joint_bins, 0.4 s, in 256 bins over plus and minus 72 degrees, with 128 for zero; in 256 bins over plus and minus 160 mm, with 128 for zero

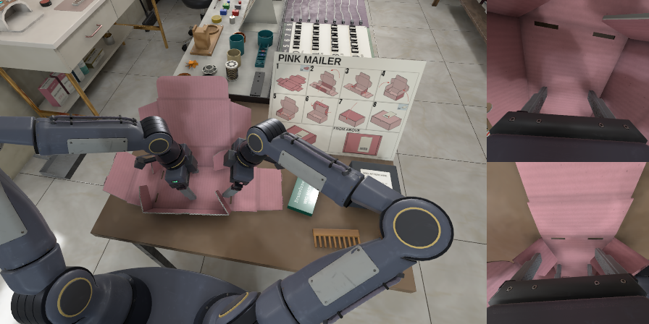R joints 43 46 78 107 -45 63 -49, 426 -80 45, 3 47 -88, -98 -14 -11, 106. L joints 4 33 40 108 -36 55 -24, 403 23 16, 4 -20 -98, 98 19 0, 80. Torso joints 411. Base. Camera 49 -205 677, 56 12 -82, 16 -99 -3

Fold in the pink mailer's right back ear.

110 132 118 122 128 134 134 238 128 128 128 128 128 128 128 186 128 128 128 128
